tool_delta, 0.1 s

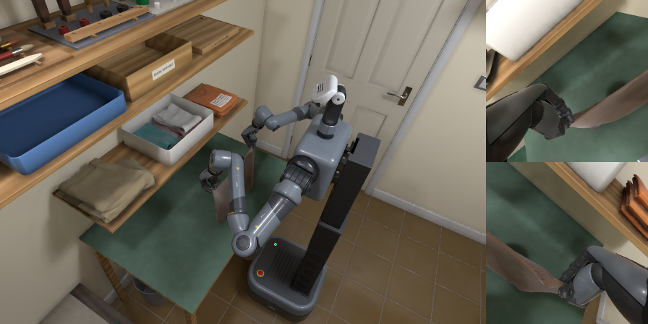R 117 1104 1224, 27 95 -15, -83 31 47, 0, tips 17 32 123, 24 49 125, 6 49 125, -13 48 121. L -59 1081 905, 28 95 -15, 82 -32 -47, 0, tips 13 -48 120, 24 -48 123, 6 -60 125, -13 -50 121. Base. Camera 1365, 5 71 70, 100 -7 0

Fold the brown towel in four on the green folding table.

R499521498490500500499t505532486i498479490m500489494r500500500 L501479497510500500500t507479489i498515492m500510495r500500500 B500500500
